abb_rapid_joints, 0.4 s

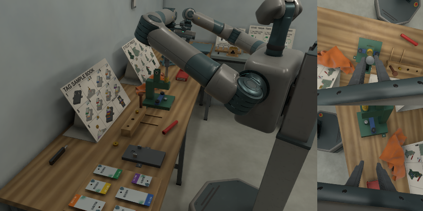R joints 88 46 -65 87 -81 103 -48, 651 -282 230, -1 26 -97, 100 3 0, 40. L joints 114 7 -99 83 -66 88 -66, 596 -52 260, -1 0 -100, -65 76 1, 27. Torso joints 598. Base. Camera -134 1020 751, 51 -70 -51, -80 -60 3
T_ROB_R: MoveAbsJ [87.5,45.8,-65.2,87.5,-81.3,102.8,-47.5], vmax, fine, tool0;
T_ROB_R: g_MoveTo 39.6;
T_ROB_L: MoveAbsJ [113.6,7.3,-98.7,82.6,-65.9,88.1,-66.4], vmax, fine, tool0;
T_ROB_L: g_MoveTo 26.8;
Set_torso [598.4];
Set_base [0.0,0.0,0.0];

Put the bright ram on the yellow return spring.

T_ROB_L: MoveAbsJ [112.6,7.5,-99.2,83.5,-66.8,87.2,-66.0], vmax, fine, tool0;
T_ROB_L: g_MoveTo 0.0;
